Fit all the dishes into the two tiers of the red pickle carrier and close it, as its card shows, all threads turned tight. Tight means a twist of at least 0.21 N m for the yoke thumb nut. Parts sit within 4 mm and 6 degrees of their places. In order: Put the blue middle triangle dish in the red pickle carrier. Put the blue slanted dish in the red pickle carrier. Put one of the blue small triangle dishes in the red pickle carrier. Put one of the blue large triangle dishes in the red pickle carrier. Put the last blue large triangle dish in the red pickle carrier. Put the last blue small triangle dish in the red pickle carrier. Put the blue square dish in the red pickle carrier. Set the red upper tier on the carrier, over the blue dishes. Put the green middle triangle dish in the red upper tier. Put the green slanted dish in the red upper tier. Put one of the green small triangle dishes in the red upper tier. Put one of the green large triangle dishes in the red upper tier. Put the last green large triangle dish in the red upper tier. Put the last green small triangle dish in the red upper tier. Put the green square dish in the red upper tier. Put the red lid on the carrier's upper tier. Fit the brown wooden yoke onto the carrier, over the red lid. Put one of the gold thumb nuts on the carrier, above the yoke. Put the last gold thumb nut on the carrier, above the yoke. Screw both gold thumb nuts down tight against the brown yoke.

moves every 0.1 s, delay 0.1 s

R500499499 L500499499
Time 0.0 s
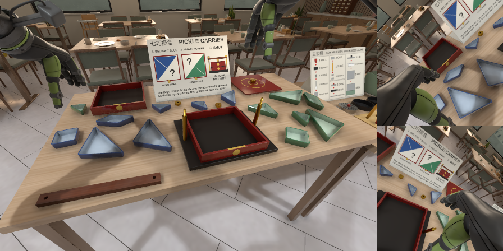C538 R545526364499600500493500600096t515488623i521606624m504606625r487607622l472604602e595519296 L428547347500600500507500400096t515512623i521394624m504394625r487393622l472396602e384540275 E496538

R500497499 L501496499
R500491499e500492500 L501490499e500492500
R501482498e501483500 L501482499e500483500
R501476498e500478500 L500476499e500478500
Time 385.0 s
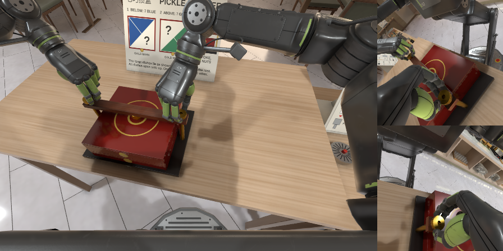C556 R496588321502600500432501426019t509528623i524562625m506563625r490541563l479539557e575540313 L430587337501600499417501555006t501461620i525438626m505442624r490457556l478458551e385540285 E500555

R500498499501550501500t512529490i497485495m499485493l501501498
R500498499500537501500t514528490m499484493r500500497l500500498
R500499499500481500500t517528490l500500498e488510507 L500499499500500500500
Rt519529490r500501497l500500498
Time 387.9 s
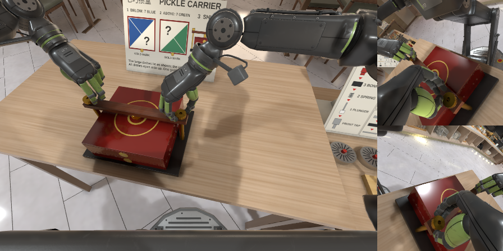C555 R496588321501600499405500469026t509525623i523565625m506567625r490543556l478542550e588535308 L432586337502600500417502556013t509460620i525432626m506431625r490460562l478460557e385540286 E500555

Rt504495501i500507500m500506500r500499504l500498504 Lt511531503r500500502
Rt503500501r500497504l500500504 Lt505510501
R504492498500503500500r500499505l500499504 L498492498500497501500t499493501
R509482497500506499500l501499504 L496481496500494501500t497487500l501501501
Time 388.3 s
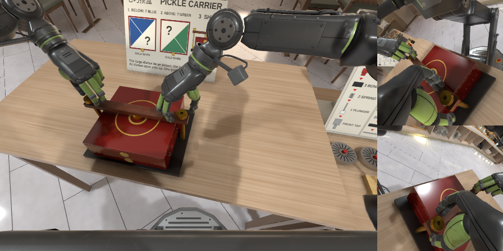C555 R496588322501600499405501470044t514517624i523576625m506576625r490541561l478540555e589535308 L431588337502600499417502556056t518495624i523424626m507424625r490460566l478460558e386540286 E500555

R519477497501509500500r500501503 L494476495500489501500
R530477498501513500500l501500502 L493477493500484500500
R540479498500517500500r500500501e538487472 L492480492500479500500t499498500
R546483498500520500500e542490466 L491484491500475500500
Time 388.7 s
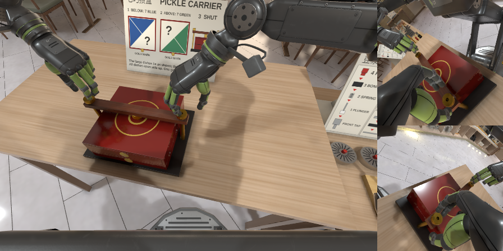C555 R504580321501600500401501483042t514518625i523576625m506576625r490540565l479539559e598530302 L428579336501600499409501541044t516483624i523424626m507424625r490460566l479461559e382538280 E500555

R550487498500521500500e542496462 L489487490500473501500
R551490498500521500500e540501459 L488489489500472501500
R551493498500522500500e536505458 L488492489500471500500
R550494498499521500500e533509458 L489493489500471500500
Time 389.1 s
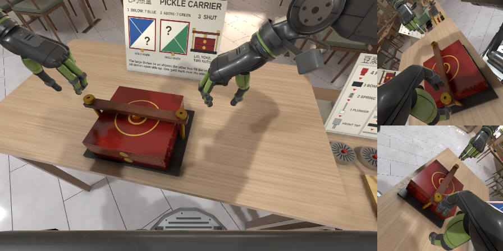C555 R525574321501600500401501515042t514518625i523576625m506576625r490540566l479539560e616528285 L423574332500600500400500502043t515482624i523424626m507424625r490460566l479461559e375539267 E500555

R551495498499521500500e529512457 L489495489500471500500
R551496499500521500500e525515457 L488496489500471500500
R551497498500521499500e521518459 L488496489500471500500
R551497498500521499500e517518460 L488496489500471500500
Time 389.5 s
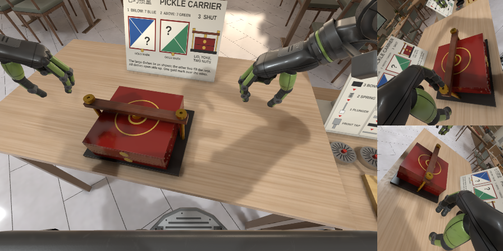C555 R547572321500600499411500546042t514518625i523576625m506576625r490540566l479539560e629533266 L418572328500600500409500459043t515482624i523424626m507424625r490460566l479461559e370543253 E500555

R551498499500521499500 L488497489499472501500
R551499499500521499500 L488498489499472501500
R550498499500521500500 L490499490500474500500
R549498499500521499500 L491499492500476500500
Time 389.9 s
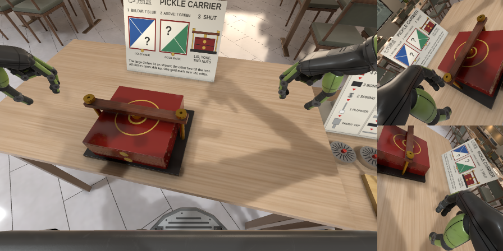C555 R569571321500600499430500572042t514518625i523576625m506576625r490540566l479539560e635543250 L412571324500600500435499424043t515482624i523424626m507424625r490460566l479461559e368549242 E500555

R544499499500519499500 L493499494499481500500
R537500500500516499500 L495500496499486500500
R529500501500514499500 L497500498500491500500
R521499501500511499500
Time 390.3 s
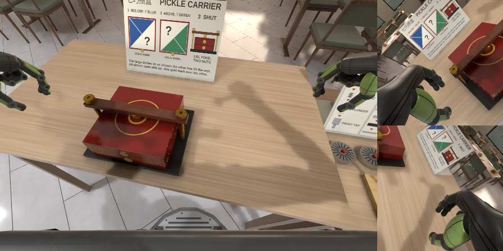C555 R589571320499600499454500589042t514518625i523576625m506576625r490540566l479539560e636551239 L409571321500600500460500408043t515482624i523424626m507424625r490460566l479461559e368552237 E500555

R512499500500506499500
hold
hold
R500500501500500500500
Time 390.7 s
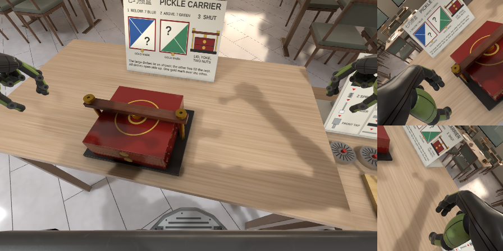C555 R595571320500600500464500593042t514518625i523576625m506576625r490540566l479539560e636552236 L408571321500600500463500407043t515482624i523424626m507424625r490460566l479461559e368552236 E500555

hold
R500499500
L500500501
hold
hold
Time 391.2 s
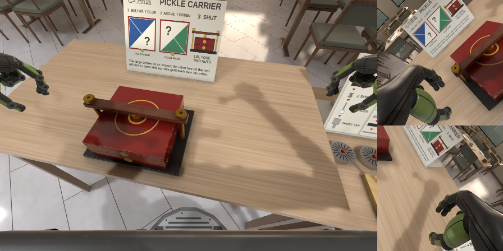C555 R595571320500600500464500593042t514518625i523576625m506576625r490540566l479539560e636552236 L408571321500600500463500407043t515482624i523424626m507424625r490460566l479461559e368552237 E500555

hold
hold
hold
hold
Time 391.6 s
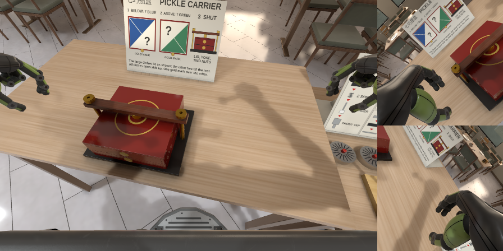C555 R595571320500600500464500593042t514518625i523576625m506576625r490540566l479539560e636552236 L408571321500600500463500407043t515482624i523424626m507424625r490460566l479461559e368552237 E500555

hold
hold
hold
hold
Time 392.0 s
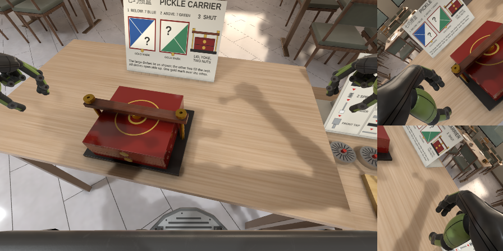C555 R595571320500600500464500593042t514518625i523576625m506576625r490540566l479539560e636552236 L408571321500600500463500407043t515482624i523424626m507424625r490460566l479461559e368552237 E500555

done
